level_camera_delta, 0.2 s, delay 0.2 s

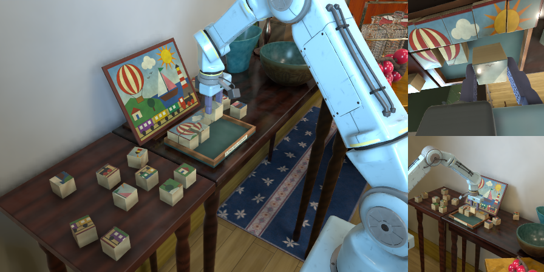R 24 505 870, 0 100 -1, 60 1 80, 38. Base. Camera 595, 1 57 82, 100 -1 0

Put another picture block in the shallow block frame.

R498533498500500500462 B500500500
